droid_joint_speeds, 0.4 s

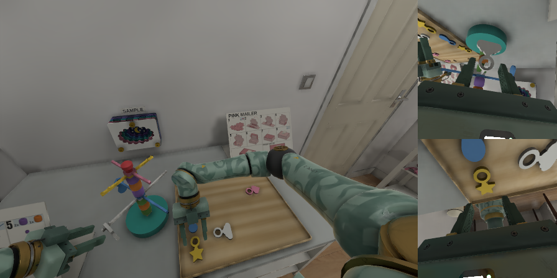R joints 71 30 -90 95 -116 103 45, 347 -99 76, -49 12 -87, -23 -97 0, 55. L joints 55 63 -70 122 -127 47 -11, 451 161 159, 40 -59 -71, 83 56 0, 45. Torso joints 361. Base. Head -27 34. Camera 136 -41 616, 73 -38 -57, -46 -89 0

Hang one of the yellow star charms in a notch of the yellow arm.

[-0.19, -0.05, -0.05, -0.09, -0.08, -0.18, 0.04, 0.50, 0.00, 0.00, 0.00, 0.00, 0.00, 0.00, 0.00, 0.59, 0.000, 0.000, 0.000, 0.000, 0.00, 0.00]
